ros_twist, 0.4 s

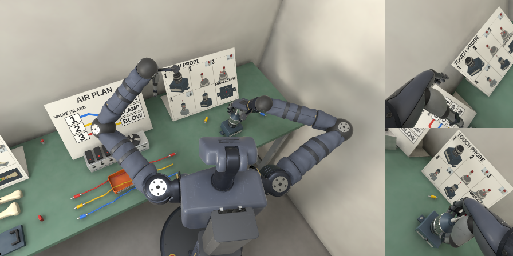R 457 -167 126, 0 0 -100, 82 57 0, 48, tips 15 16 124, 21 80 125, 3 79 126, -12 72 122, -28 74 110. L 514 222 326, 0 0 -100, -100 0 0, 96, tips 15 12 123, 21 -106 124, 4 -106 125, -13 -107 122, -28 -104 102. Base. Camera -262 183 1170, 53 -10 -84, -10 -99 5

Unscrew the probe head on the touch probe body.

right_twist: {linear: {x: 0.000, y: -0.001, z: -0.002}, angular: {x: 0.00, y: -0.01, z: 0.31}}
right_gripper: {position: 0.048}
right_thumb: {thumb_x: -0.002, thumb_y: -0.059, thumb_z: 0.012}
right_index: {index_x: 0.001, index_y: 0.038, index_z: 0.005}
right_middle: {middle_x: -0.003, middle_y: 0.026, middle_z: 0.005}
right_ring: {ring_x: 0.000, ring_y: 0.003, ring_z: 0.000}
right_little: {little_x: 0.000, little_y: 0.003, little_z: 0.000}
left_twist: {linear: {x: 0.000, y: 0.000, z: 0.000}, angular: {x: 0.00, y: 0.00, z: 0.00}}
left_gripper: {position: 0.096}
left_thumb: {thumb_x: 0.000, thumb_y: 0.000, thumb_z: 0.000}
left_index: {index_x: 0.000, index_y: 0.000, index_z: 0.000}
left_middle: {middle_x: 0.000, middle_y: 0.000, middle_z: 0.000}
left_ring: {ring_x: 0.000, ring_y: 0.000, ring_z: 0.000}
left_little: {little_x: 0.000, little_y: 0.000, little_z: 0.000}
cmd_vel: {linear: {x: 0.000, y: 0.000}, angular: {z: 0.000}}
